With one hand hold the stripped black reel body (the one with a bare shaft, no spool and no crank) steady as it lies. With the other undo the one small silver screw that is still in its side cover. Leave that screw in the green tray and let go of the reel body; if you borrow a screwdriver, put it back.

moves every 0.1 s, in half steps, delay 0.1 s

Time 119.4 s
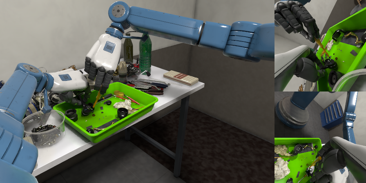C526 R463584439465592519495519402000t521553676i533580678m508565673r486561580l469559572e581535417 L437608454501584554419532452000t524447676i525420677m509436589r486439579l469441573e443553306

R497508492519468489500
R497508492519468489500
R500508493520468491500
R501508494519468492500
R499508496518468490500
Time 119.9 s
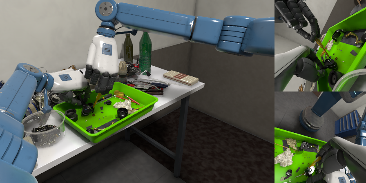C526 R463585438465590525526535410000t521553676i533580678m508565673r486561580l469559572e576531417 L437608454501584554419532452000t524447676i525420677m509436589r486439579l469441573e443553306

R497508495519468489500
R497508495519468489500
R501508497518466490500
R499506498517466489500
R497508495519468489500
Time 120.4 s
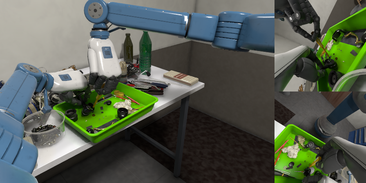C526 R464585437464589529552544427000t521553676i533580678m508565673r486561580l469559572e572528416 L437608454501584554419532452000t524447676i525420677m509436589r486439579l469441573e443553306

R498508494519468489500
R501508497518468490500
R499506498517468489500
R498508497518468490500
R498508497518468490500
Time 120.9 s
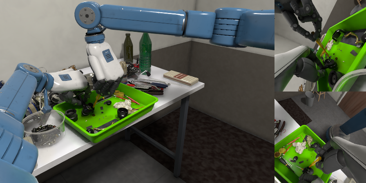C526 R464585437462587532576549457000t521553676i533580678m508565673r486561580l469559572e569524416 L437608454501584554419532452000t524447676i525420677m509436589r486439579l469441573e443553306

R502508499518466490500
R500506500518466490500
R499508498516472492500 L504508495
R498506497510482493500
R498506497505492497500
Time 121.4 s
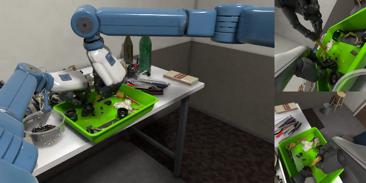C526 R464585436460585534587547485000t521552677i533580678m508565673r486561580l469559572e569522416 L437608454501584554419532452000t524447676i525420677m509436589r486439579l469441573e443553306

hold
hold
hold
hold
hold
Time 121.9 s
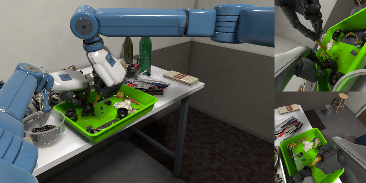C526 R464586436460585535588546486000t521552677i533580678m508565673r486561580l469559572e569522416 L437608454501584554419532452000t524447676i525420677m509436589r486439579l469441573e443553306

hold
R502498499e494496499
R505492497e496486501
R505488497e498480501
R507486496498502501500e498480501
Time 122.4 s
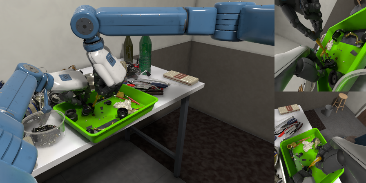C526 R465585436460585535587546486000t521552677i533580678m508565673r486561580l469559572e569519417 L437608454501584554419532452000t524447676i525420677m509436589r486439579l469441573e443553306

R506494498486518505500e494498499 L503508493
R501500504471538510500
R497502507459562518500
R496498505454582524500
R499496506450590527500e522540504
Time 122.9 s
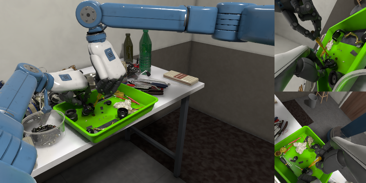C526 R465584437463588529571547447000t521552677i533580678m508565673r486561580l469559572e570521417 L437608454501584554419532452000t524447676i525420677m509436589r486439579l469441573e443553306

R497496507450592527500
R497494509449592525500
R497494509449592525500e561552504
R498494511451592524500e577552503
R502494511452592525500e590556501
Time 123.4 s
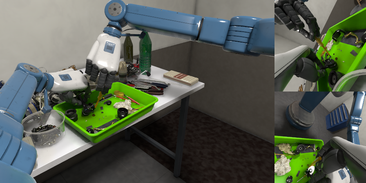C526 R464584439465592519482513402000t521552677i533580678m508565673r486561580l469559572e587534418 L437608454501584554419532452000t524447676i525420677m509436589r486439579l469441573e443553306

R504496509454588524500e599556496
R504496507458582524500
R502496503464574522500
R504498499470568520500
R504500499472564519500
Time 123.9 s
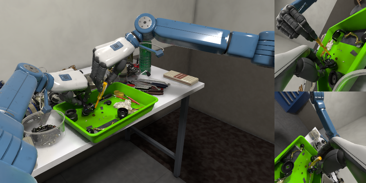C526 R464583441461591513422475443000t521552677i533580678m508565673r486561580l469559572e612544417 L437608454501584554419532452000t524447676i525420677m509436589r486439579l469441573e443553306

R504500499474560518500
R503498498477552516500
R505498494481544515500e539512490
R505500494483540514500e529530485
R504500495483538511500e520536484
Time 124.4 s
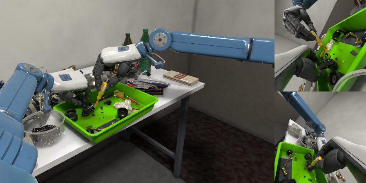C526 R465584441457589513410458488000t521552677i533580678m508565673r486561580l469559572e624545415 L437608454502584554419532452000t524447676i525420677m509436589r486439579l469441573e443553306

R501500494485536510500
R501500494485536510500
R502502492485538510500
R501500494482544510500
R501500494481548511500
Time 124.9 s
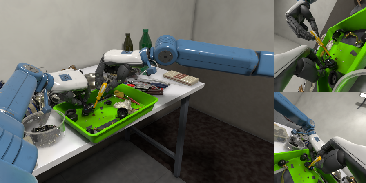C526 R466584440453587515418451531000t521552677i533580678m508565673r486561580l469559572e628560408 L437608454501584554419532452000t524447676i525420677m509436589r486439579l469441573e443553306

R501502494477558513500
R501502494471570515500
R503502493468578517500e420612436
R504504492467582520500
R506506491466584521500
